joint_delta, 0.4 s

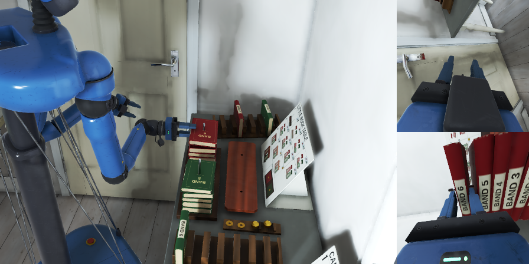R joints -42 6 90 -89 -81 -6, 549 -95 183, 77 -64 0, 0 0 -100, 30. L joints 4 -28 140 4 -57 -95, 431 228 158, 81 0 -58, -58 0 -81, 43. Torso joints 620. Base. Camera -314 -1332 1209, 48 67 -57, 82 -57 2

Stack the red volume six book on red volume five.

R470495500493470506499 L500500500501501499500 B500500500
